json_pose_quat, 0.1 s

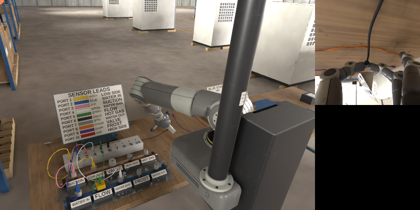R 712 -226 48, 17 -60 -78, 99 11 13, 6, tips 0 -18 158, 30 96 176, 0 11 160, -30 103 173. Base. Camera -364 541 898, 76 -47 -45, -51 -86 3
{"arm": {"position": [0.712, -0.226, 0.048], "rotation": [0.282, 0.646, 0.688, -0.172], "gripper": 0.006, "thumb": [0.000, -0.018, 0.158], "index": [0.030, 0.096, 0.176], "middle": [0.000, 0.011, 0.160], "ring": [-0.030, 0.103, 0.173]}, "base": [0.000, 0.000, 0.000]}

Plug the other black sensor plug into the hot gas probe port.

{"arm": {"position": [0.711, -0.224, 0.053], "rotation": [0.280, 0.647, 0.689, -0.170], "gripper": 0.000, "thumb": [0.000, -0.010, 0.153], "index": [0.030, 0.095, 0.176], "middle": [0.000, -0.001, 0.153], "ring": [-0.030, 0.099, 0.174]}}
